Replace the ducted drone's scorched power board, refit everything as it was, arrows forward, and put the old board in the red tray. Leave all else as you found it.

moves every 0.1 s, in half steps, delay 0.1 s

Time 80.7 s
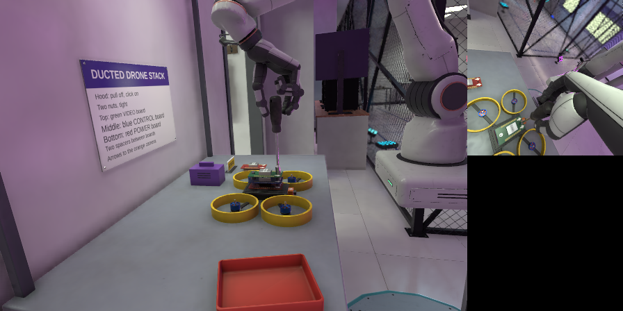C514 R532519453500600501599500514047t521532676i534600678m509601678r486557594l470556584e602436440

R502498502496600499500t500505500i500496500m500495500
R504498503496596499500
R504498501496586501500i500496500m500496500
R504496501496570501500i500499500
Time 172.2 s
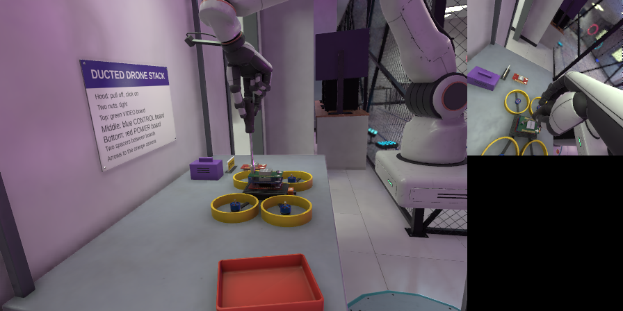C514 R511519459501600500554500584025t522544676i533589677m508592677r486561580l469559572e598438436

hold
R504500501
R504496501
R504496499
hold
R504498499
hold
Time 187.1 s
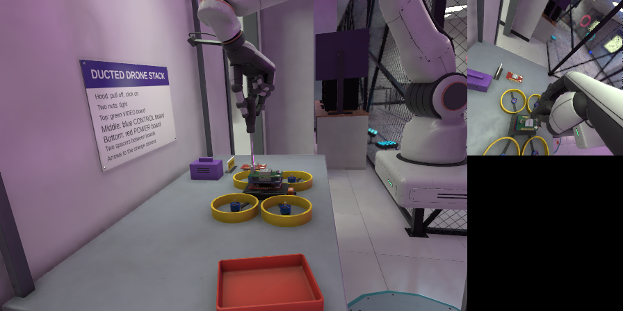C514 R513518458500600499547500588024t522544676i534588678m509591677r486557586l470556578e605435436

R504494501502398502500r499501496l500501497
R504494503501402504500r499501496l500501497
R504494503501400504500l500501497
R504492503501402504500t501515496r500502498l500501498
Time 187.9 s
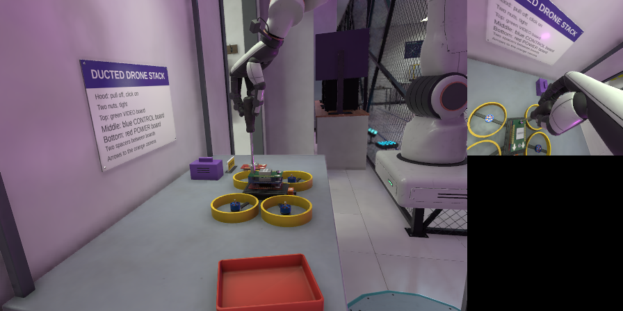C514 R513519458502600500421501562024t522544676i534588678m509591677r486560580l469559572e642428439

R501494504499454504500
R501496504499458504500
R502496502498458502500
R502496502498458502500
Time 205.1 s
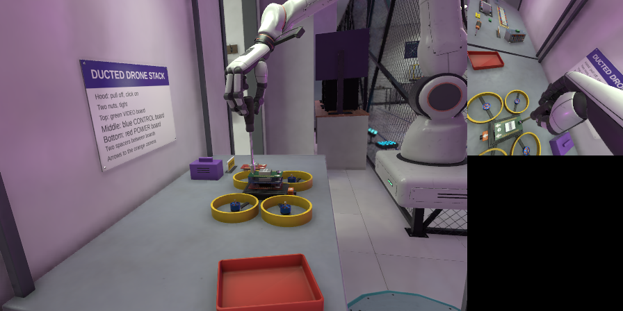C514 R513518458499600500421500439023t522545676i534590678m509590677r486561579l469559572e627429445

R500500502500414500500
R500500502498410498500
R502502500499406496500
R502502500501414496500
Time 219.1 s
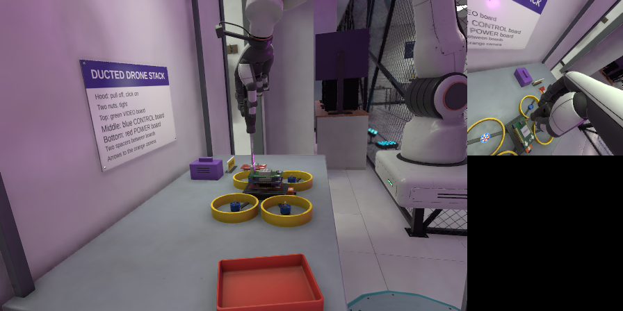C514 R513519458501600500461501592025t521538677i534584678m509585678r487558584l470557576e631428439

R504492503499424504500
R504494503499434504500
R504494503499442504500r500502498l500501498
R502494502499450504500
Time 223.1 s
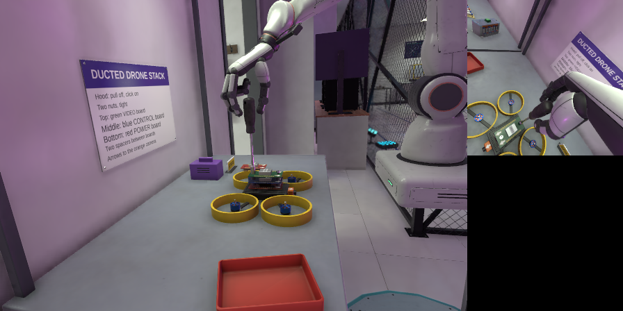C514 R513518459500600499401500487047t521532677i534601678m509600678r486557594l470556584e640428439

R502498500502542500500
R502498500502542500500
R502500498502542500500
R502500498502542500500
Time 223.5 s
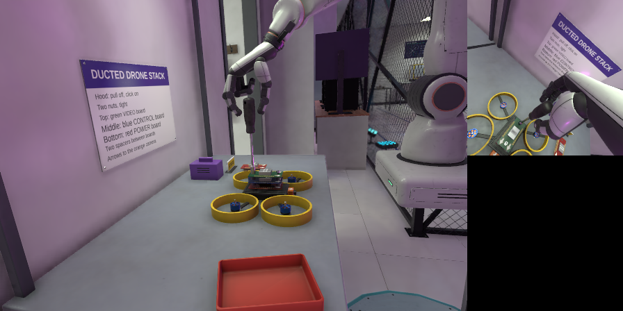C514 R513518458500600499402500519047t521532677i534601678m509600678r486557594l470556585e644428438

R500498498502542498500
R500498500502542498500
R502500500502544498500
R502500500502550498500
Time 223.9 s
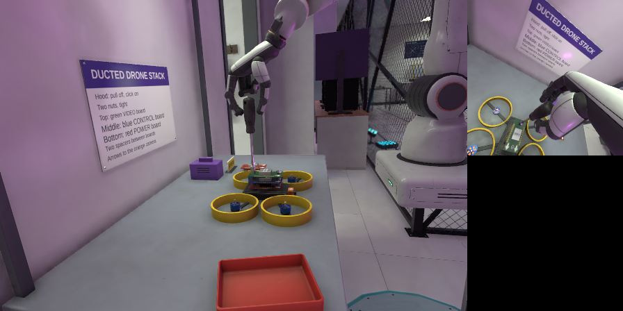C514 R513518458500600499411500546047t521532677i534601678m509600678r486557594l470556585e644428439

R500500500500562498500
R500500500500572498500
R500500500502582498500
R500502500501592496500
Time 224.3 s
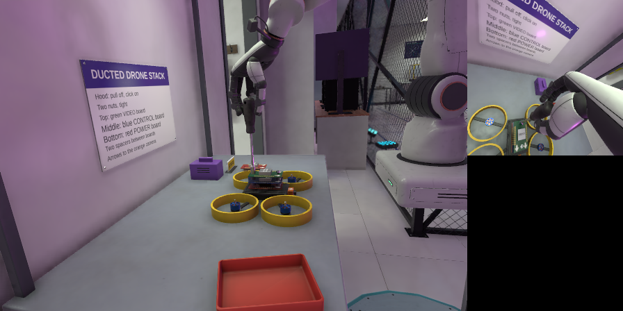C514 R513518458499600499447500585047t521532677i534601678m509600678r486557594l470556585e633428439

R500504500501596496500
R502502500501600496500
R502502500499602496500
R502502502499604496500
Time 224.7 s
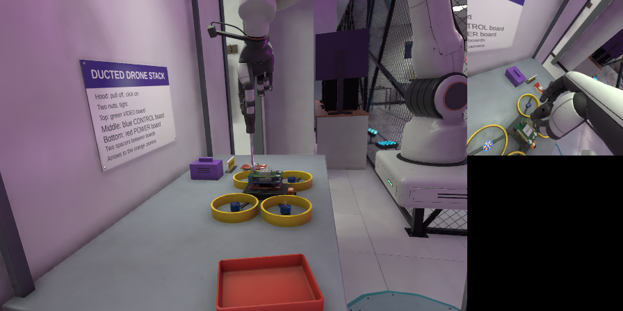C514 R513518458498600500518500598047t521532677i534601678m509600678r486557594l470556585e610433436

R502504502499604496500t500505500i500496500m500495500
R502504500497604495500
R502504500497592495500i500496500
R502502500496570497500i500499500m500498499r500500499
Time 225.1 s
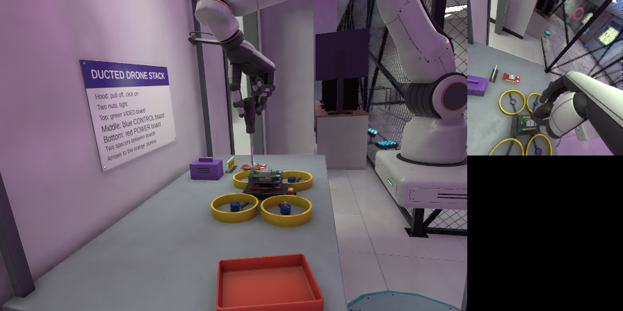C514 R513518459499600501576501564040t521536677i534598678m509597678r486557594l470556585e594441437

R502500500496548499500t500506499i499497500m500496499r500500497l501500498
R504500501498526500500t500504500i500496500m500495500r500499500l501500500
R504500501498510500500i500496500r500500501
Rt500498500i500496500m500501500
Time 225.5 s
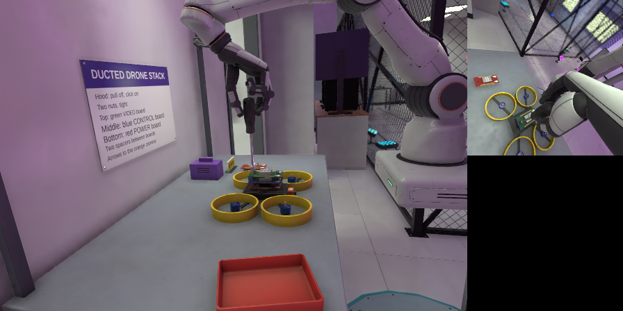C514 R513518459499600500595500530031t521540676i534593678m509592678r486557593l470556584e586446441

Rt500498500i500496500
Ri500496500
Ri500496500
Ri500496500
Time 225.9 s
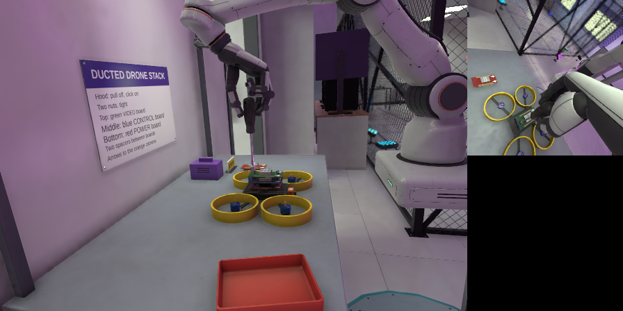C514 R513518458499600500595501530031t521539676i534589678m509593678r486557594l470556585e586446441

Ri500495500
Ri500495500
R502498500500488500500t500501500i500499500
R504496501500466500500t501508499i499498499m500497499r500500498l500500498
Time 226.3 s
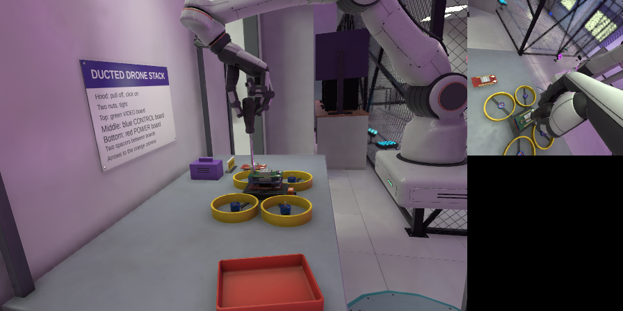C514 R513518459500600500595501531030t521538677i534584678m509593678r486557594l470556585e586446441

R504496501502438500500t501513497i499497498m500495498r500500496l500500496
R504496501502414500500t501515496i499494497m500494498r500500496l501500496
R504496499502400502500t501515496i499491497m500494498r500500496l501501496
R504494499502398502500i498490497r500500496l501501496
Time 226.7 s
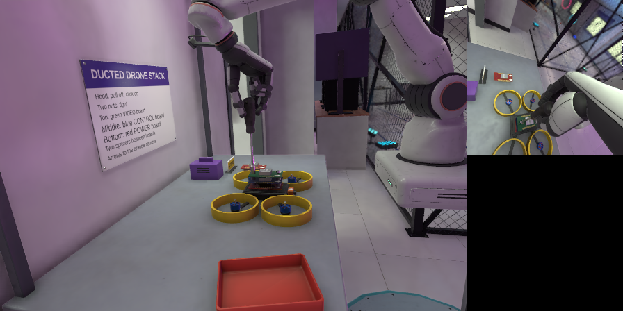C514 R513518459501600499567500574025t522542676i534586678m509591677r486557590l470556581e599438436

R504494501502396502500m499494498r500500496
R502494500502396502500t501515496i498490497r500501496l500501497
R504492501501400504500r500501496l500501497
R504492501499400504500
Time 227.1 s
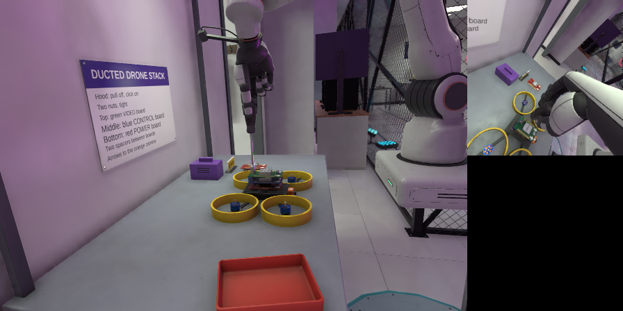C514 R513519458501600500495500600025t522542676i533585678m508590676r486558585l470557577e621430437

R504492503499404504500r500501496l500501497
R504492503501414504500
R504494503501428506500
R504494503499436504500t500515496r499502498l500501499
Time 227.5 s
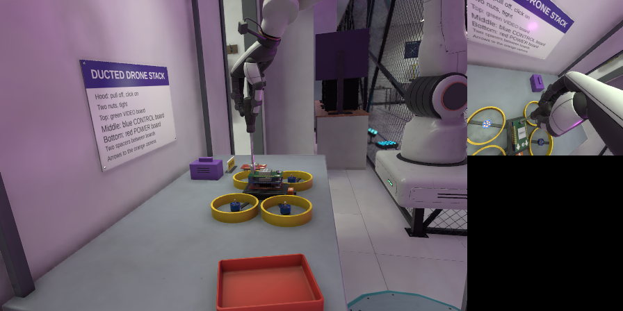C514 R513518458502600500433501574024t522542676i533585678m508590676r486558581l469559573e639428439

R503494505499440504500
R501494504499450504500
R501496504497456504500
R502496502498458502500
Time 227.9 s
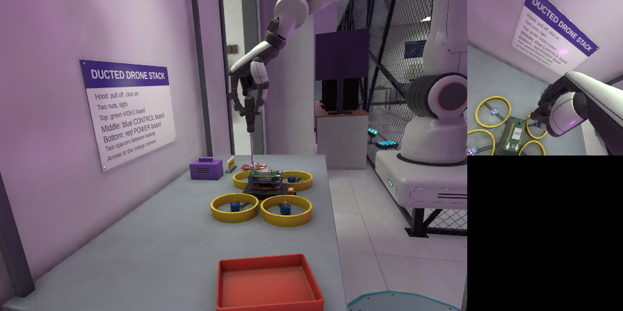C514 R513518458501600500409501540024t521542676i533585678m508590677r486560580l469560573e644428439

R503496505500458502500
R501494504500458502500
R502496502498458502500
R502496502498458502500
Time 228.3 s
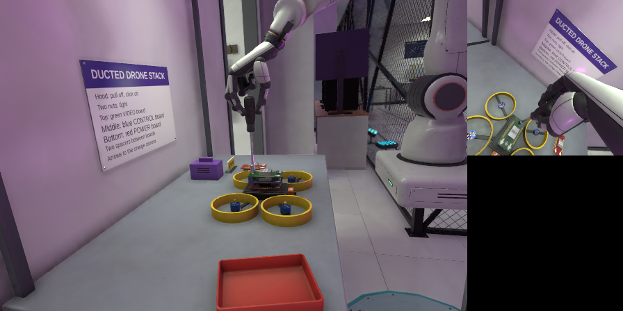C514 R513518458501600501400500509024t521542676i533585678m508590677r486560580l469560573e643428439

R502498502498458502500
R502498502498458502500
R502498502498454500500
R500496502500448500500
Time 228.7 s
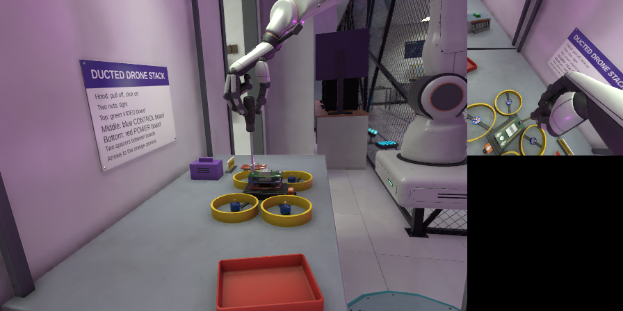C514 R513518458500600501403500477024t521542676i533585678m508590677r486560580l469560573e638428440

R500498502500440502500
R502498502498436500500
R502498502498430500500
R500500502498420500500
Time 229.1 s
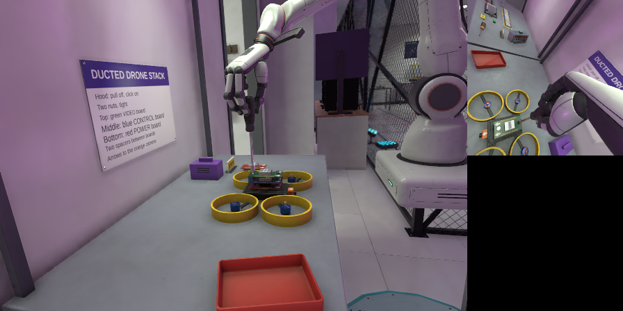C514 R513518458499600501424500435024t521542676i533585678m508590677r486560580l469560573e626429445

R502500502498414498500
R502502500499410496500
R502502500499408496500
R502502500499420496500
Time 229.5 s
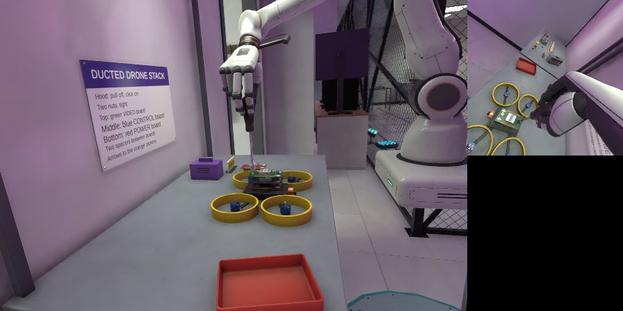C514 R513518459498600501479500402024t521542676i533585678m508590677r486560580l469560573e607435453

R502500500499438496500t501512497i499492498m500495499r500501499
Rt500504499i500497499m500498499
R502498498501500496500t500499500i500501500m500501500r500499500
R504496501500518498500t500499500r500499500
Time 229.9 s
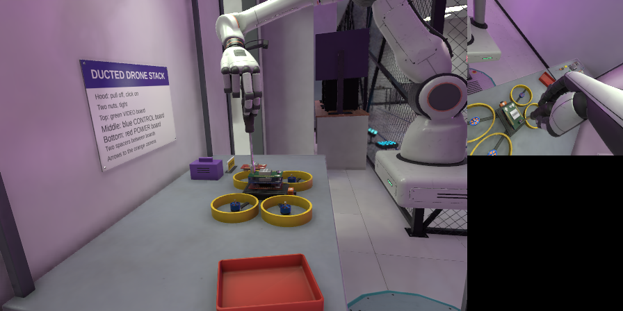C514 R513518459499600500515500401026t521541676i534585678m508590677r486561579l469560573e599439455

R504496501500526500500t500499500i500502500m500502500
R502496502500540500500t500498500i500502500m500502500
R502496500500556500500t500495500i500506500m500505500r500500501l500499501
R504496501500574500500t501492500i500512500m500509500r500500505l501497504
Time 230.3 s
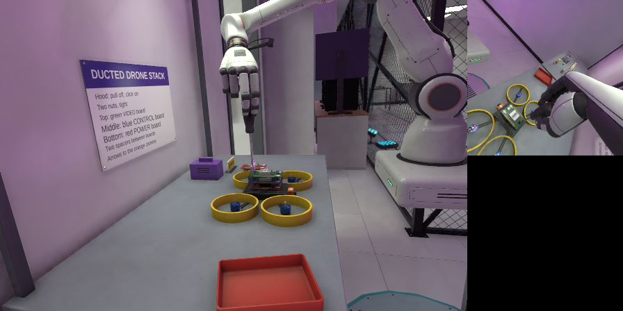C514 R513518459500600500490500400030t520539676i534588678m508593677r486559580l469560573e606436453

R504496501500590502500t501495500i500511500m500507501r500499505l502496506
R504496501500592502500m500503501r500498509l500499506
R504496499499584504500l500499504
R504496499501580504500r500499506
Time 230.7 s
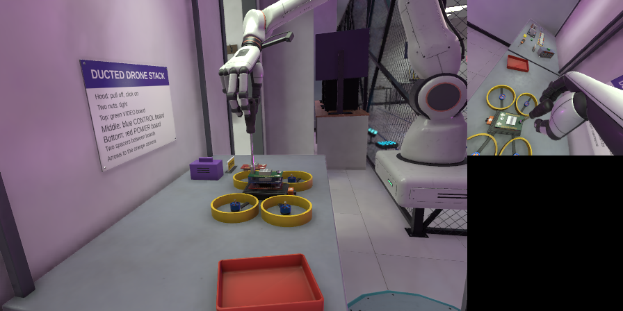C514 R513518459502600500433501426046t521533676i534600678m508600678r486558588l469556579e624429446

R504496499502570502500l501500502
R502496498502560502500r500500503l501500502
R502498500502556502500l501500502
R504498499502554502500l500500502
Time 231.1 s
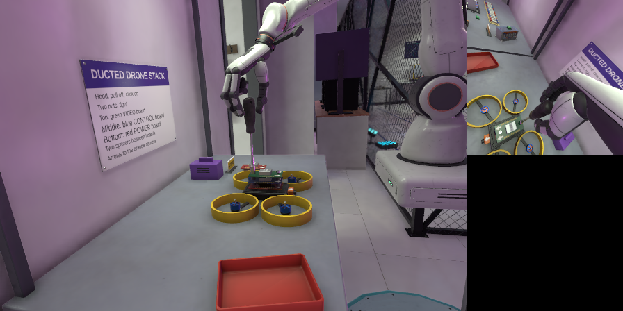C514 R513518458501600499405501468046t521533676i534600678m508600678r486557593l469556582e637428440

R504498499502546502500r500500501l500500502
R502498498502544500500
R500500498502542500500
R500500498502542500500
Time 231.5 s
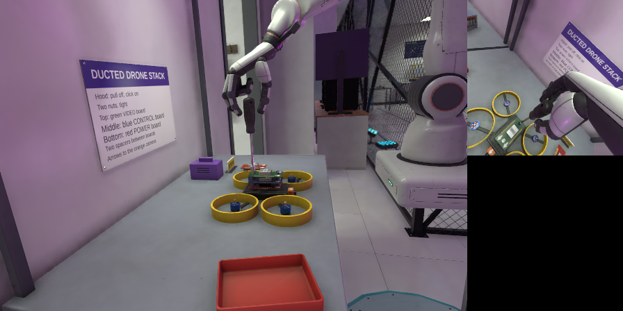C514 R513518458500600499400500504046t521533676i534600678m508600678r486557594l469556584e643428438

R502498500502542500500
R502498500502542500500
R502500498500542498500
R500500498500542498500
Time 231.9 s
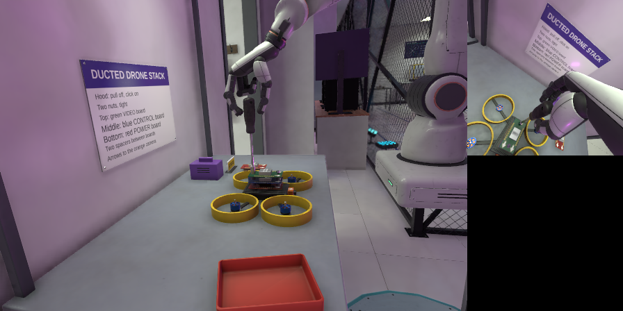C514 R513518458499600499406500535046t521533676i534600678m508600678r486557594l469556584e645428439

R500500500502544498500
R502500500502552498500
R502500500502564498500
R500500500502572498500
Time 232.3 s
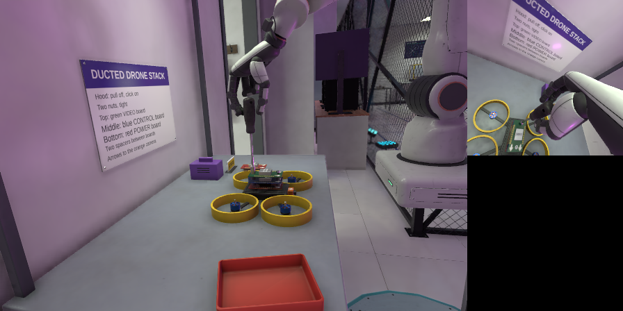C514 R513518458499600499426500567046t521533676i534600678m508600678r486557594l469556584e640428439

R500500500501582496500
R500502500501594496500
R500502500501598496500
R500502500499600496500
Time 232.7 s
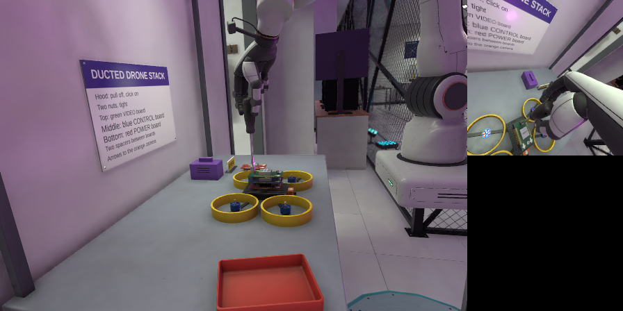C514 R513518458498600500482500598046t521533676i534600678m508600678r486557594l469556584e622430437

R502504502499600496500
R502504502499604496500t500499500
R502504500499604496500t500504500i500495500m501495500
R502502500497606495500
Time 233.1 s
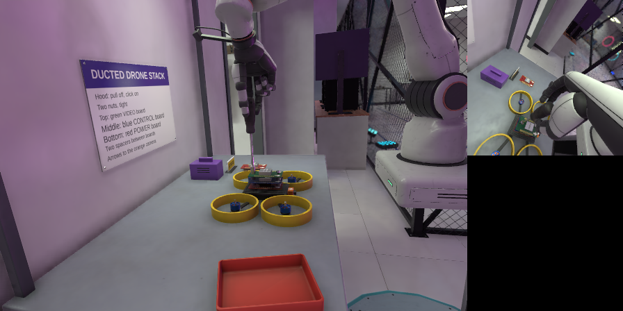C514 R513518459498600500555501583046t521533676i534600678m508600678r486557594l469556584e599438436

R502502500497592495500m500496500
R502502502496570497500t500499500i500499500m500499500
R504502501498544500500t500504499i500497499m500497499r500500498l501500499
R504500501498524500500t500501500i500497500m500497500r499500500l501500501
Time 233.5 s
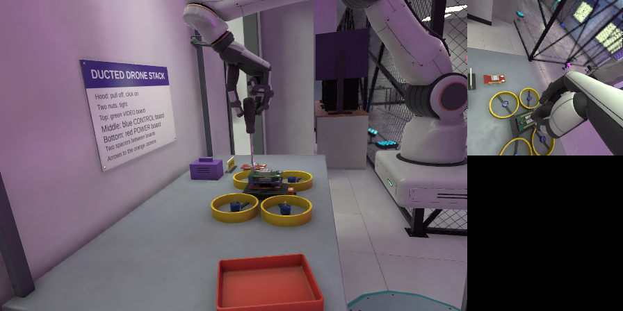C514 R513518459499600501593501536038t521536676i534595678m509595678r486557594l469556584e586446440

Rt500503501i500496500m500495500
R504500501498502500500i500497501r500500501
Rt500503500i500496500m500495500
Rt500501500i500495500m499500500
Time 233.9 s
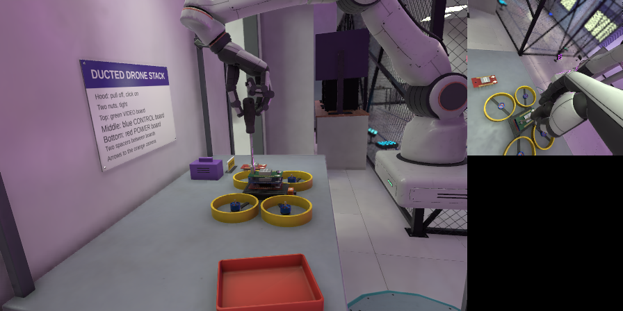C514 R513518458499600500596501529031t522539677i534591678m509591678r486557594l470556585e586446441

Ri500494500
R502498500500486500500i500499500m500499500
R502498500500462500500t500509498i499497499m500496499r500500498l500500498
R504498501500436500500t501515497i499495498m500493498r500500496l500500496
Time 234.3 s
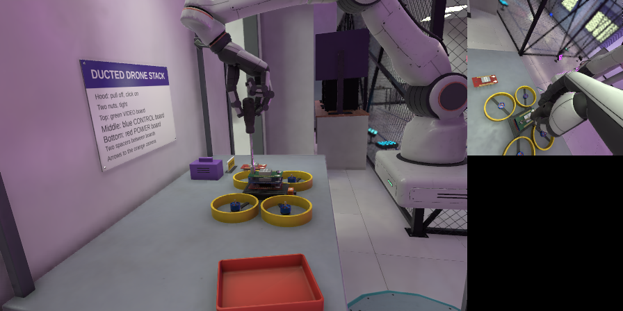C514 R513518459500600500593500537029t521538677i534588679m509590678r486557594l470556585e588445440

R504496501502414500500t501519495i498492497m500492497r500500496l501500496
R504496499502398502500m500492497r500500496l501501496
R502494498502394502500t501518495i498491497m500490496r500500496l501501496
R502494500502394502500i499490497r500500496
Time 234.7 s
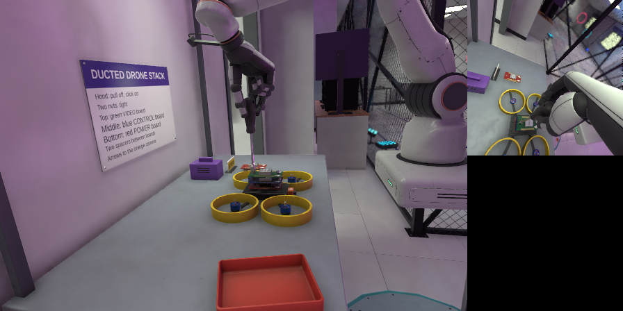C514 R513518458501600499550500587026t522541676i533588678m509589678r486557589l470556580e604435436

R504494501501396504500r500501496l500501497
R504494501501402504500r500501496l500501497
R504492501501402504500
R504494503501402504500r499501496l500501497
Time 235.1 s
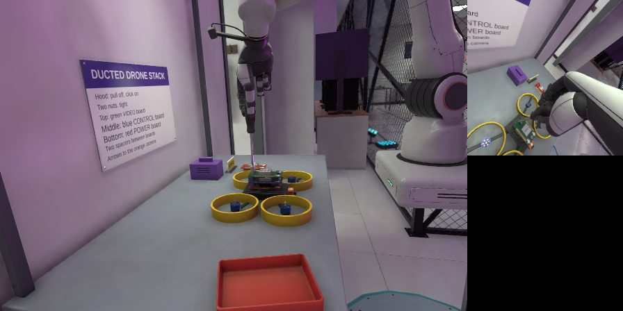C514 R513518458501600500475501597026t522541676i534588678m509589678r486558584l470558576e627429438

R504492503499414504500
R504494503499426504500
R504494503499434504500r500502498l500501499
R504494503499440504500
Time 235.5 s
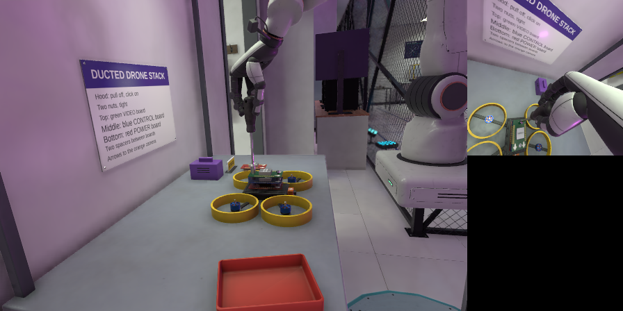C514 R513518458502600500423501563026t522541676i534587678m509589678r486558581l469559573e642428439

R501494504499452504500
R501496504499458504500r499502499
R502496502499458504500
R502496502498458502500
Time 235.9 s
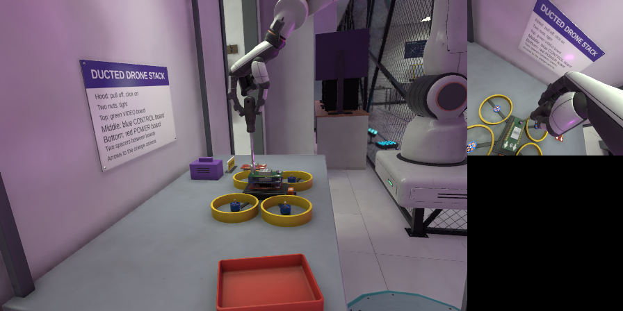C514 R513518458501600501405501531026t522541676i534587678m509589678r486561579l469560573e645428439

R501496504498458502500
R501496504500458502500
R502496502500458502500
R502496502498458502500
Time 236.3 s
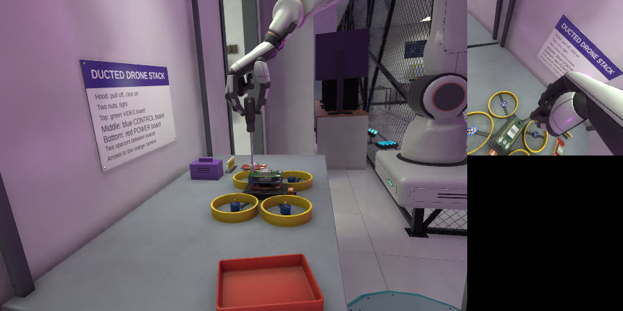C514 R514518458500600501400500499026t522541676i534587678m509589678r485561579l469560573e642428439

R502496502498458502500
R500496502498454502500
R500498502498446500500
R500498502498440500500
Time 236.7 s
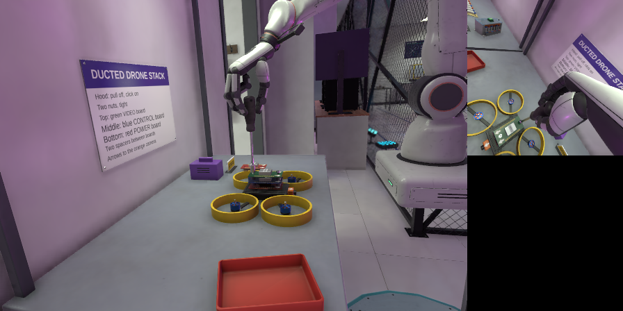C514 R513518458500600501405500470026t522541676i534587678m509589678r485561579l469560573e638428440

R502498502498436500500
R502498502498428500500
R502500502498420500500
R500500500498412498500
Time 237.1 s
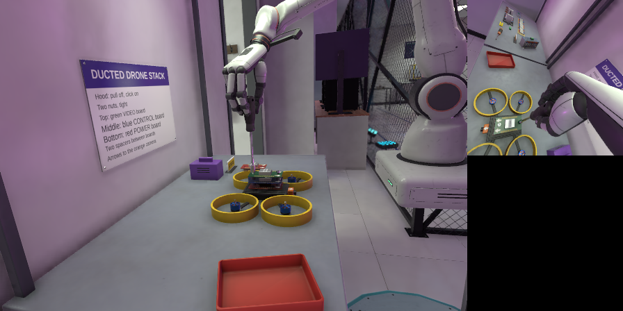C514 R513518458499600501436500423026t522541676i534587678m509589678r485561579l469560573e620430448

R500500500500406498500
R502502500500408498500
R502502500499422496500
R502500500499446496500t501512497i499494498m500493498
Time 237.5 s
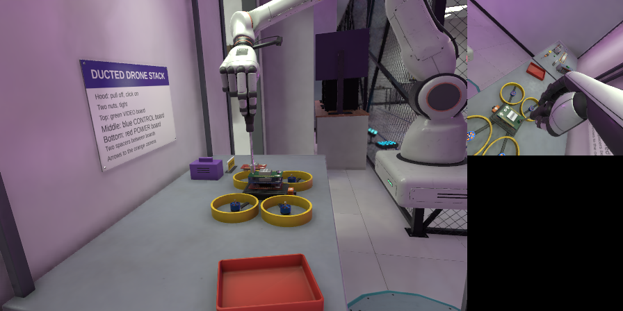C514 R513518459498600500499500400026t522541676i534587678m509589678r485561579l469560573e602437454

Rt500504499i500498499m500498499
R504498499501504496500t500499500i500501500m500501500
R504496501501520496500t500499500i500501500m500501500
R502496502500530498500t500498500i500502500m500502500
